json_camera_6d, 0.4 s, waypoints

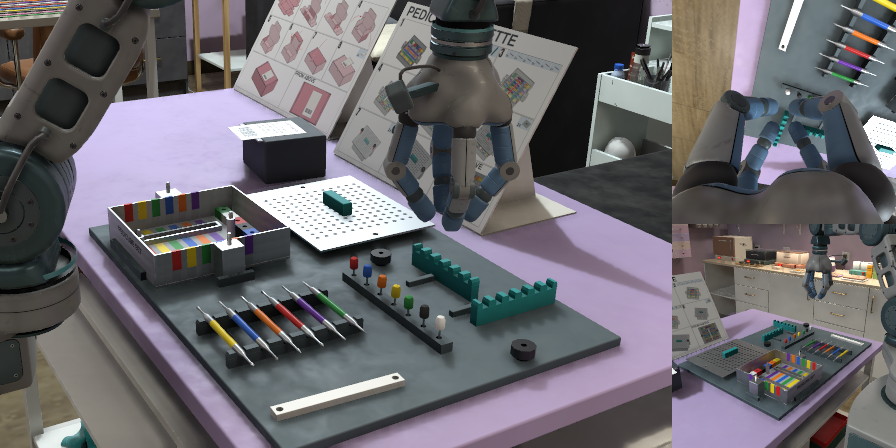R 116 -18 957, -3 92 39, -7 -39 92, 26, tips 0 -23 157, 22 0 156, 0 22 156, -22 0 156. Base. Camera 544, 2 -92 -39
{"arm": {"position": [0.116, -0.018, 0.957], "rotation": [-0.997, 0.003, -0.078, -0.073, -0.392, 0.917], "gripper": 0.026, "thumb": [0.000, -0.023, 0.157], "index": [0.022, 0.000, 0.156], "middle": [0.000, 0.022, 0.156], "ring": [-0.022, 0.000, 0.156]}, "base": [0.000, 0.000, 0.000]}

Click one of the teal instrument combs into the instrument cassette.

{"arm": {"position": [0.211, 0.032, 1.080], "rotation": [-0.972, -0.107, 0.208, 0.233, -0.378, 0.896], "gripper": 0.029, "thumb": [0.000, -0.024, 0.158], "index": [0.024, 0.000, 0.157], "middle": [0.000, 0.024, 0.157], "ring": [-0.024, 0.000, 0.157]}, "base": [0.000, 0.000, 0.000]}
